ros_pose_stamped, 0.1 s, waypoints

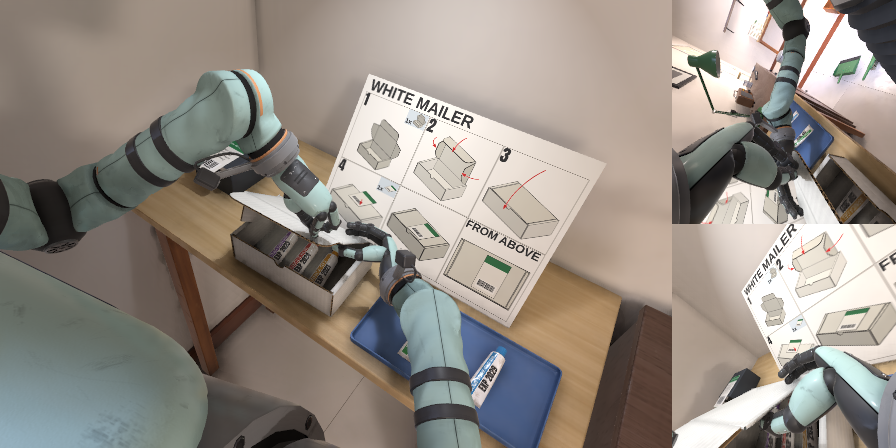R 490 -56 892, 6 100 -7, 97 -8 -23, 48, tips 10 7 104, 18 67 105, 4 68 105. L 416 -36 965, 27 -5 -96, 16 99 -1, 0, tips 11 -34 104, 19 -40 105, 3 -42 105. Base. Camera 38 -202 1384, 67 24 -70, 40 -91 7
right_pose: {position: {x: 0.4902, y: -0.0563, z: 0.8924}, orientation: {x: -0.590, y: -0.434, z: -0.438, w: 0.521}}
right_gripper: {position: 0.0478}
right_thumb: {thumb_x: 0.0097, thumb_y: 0.0074, thumb_z: 0.1041}
right_index: {index_x: 0.0178, index_y: 0.0672, index_z: 0.1051}
right_middle: {middle_x: 0.0035, middle_y: 0.0685, middle_z: 0.1053}
left_pose: {position: {x: 0.4162, y: -0.0359, z: 0.9653}, orientation: {x: 0.079, y: 0.987, z: -0.014, w: 0.136}}
left_gripper: {position: 0.0000}
left_thumb: {thumb_x: 0.0113, thumb_y: -0.0339, thumb_z: 0.1041}
left_index: {index_x: 0.0185, index_y: -0.0395, index_z: 0.1046}
left_middle: {middle_x: 0.0034, middle_y: -0.0417, middle_z: 0.1045}
base: {forward: 0.0000, left: 0.0000, turn_left: 0.000}

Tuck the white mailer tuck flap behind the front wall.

right_pose: {position: {x: 0.4901, y: -0.0550, z: 0.8921}, orientation: {x: -0.594, y: -0.459, z: -0.409, w: 0.518}}
right_gripper: {position: 0.0437}
right_thumb: {thumb_x: 0.0131, thumb_y: 0.0116, thumb_z: 0.1041}
right_index: {index_x: 0.0177, index_y: 0.0665, index_z: 0.1051}
right_middle: {middle_x: 0.0030, middle_y: 0.0683, middle_z: 0.1054}
left_pose: {position: {x: 0.4074, y: -0.0345, z: 0.9511}, orientation: {x: 0.067, y: 0.989, z: -0.011, w: 0.131}}
left_thumb: {thumb_x: 0.0121, thumb_y: -0.0373, thumb_z: 0.1030}
left_index: {index_x: 0.0181, index_y: -0.0413, index_z: 0.1048}
left_middle: {middle_x: 0.0036, middle_y: -0.0409, middle_z: 0.1034}
base: {forward: 0.0002, left: 0.0002, turn_left: 0.001}
